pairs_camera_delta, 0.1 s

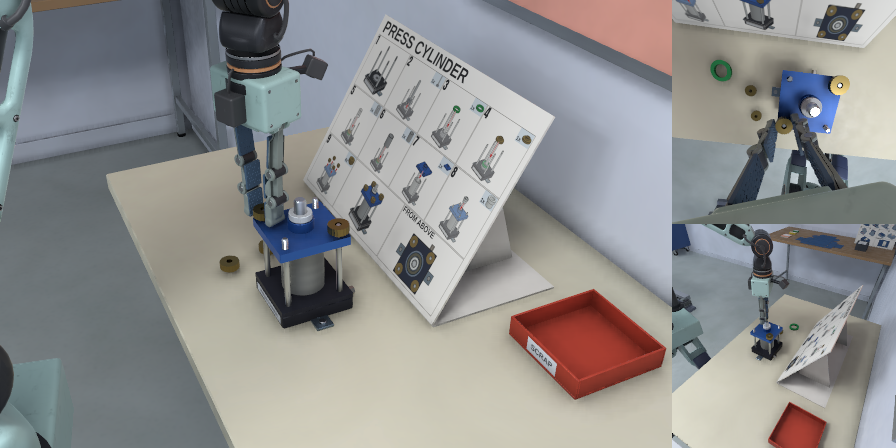R -92 -26 1042, 1 84 54, 73 36 -58, 26. Base. Camera 1474, -1 -84 -54

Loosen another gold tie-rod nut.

position x=-1 y=+1 z=-1 rotation rx=-0.4 ry=-24.6 rz=-15.6 grip=-26 | base forward=+0 left=+0 turn_left=+0.0
